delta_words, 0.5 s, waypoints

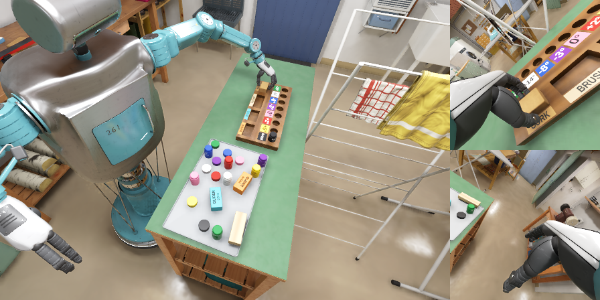R -320 490 140, 0 100 0, 81 0 -58, 96, tips 15 -12 123, 21 106 124, 4 106 125. L 256 750 1076, -1 100 -1, -95 0 31, 47, tips 16 -15 125, 24 -77 125, 6 -78 125. Base. Camera 797, 3 78 63, 100 -4 0

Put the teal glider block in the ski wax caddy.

R right 0 L left 1 up 17 near 4 open 24t499514500i500485500m500485500 B500500500
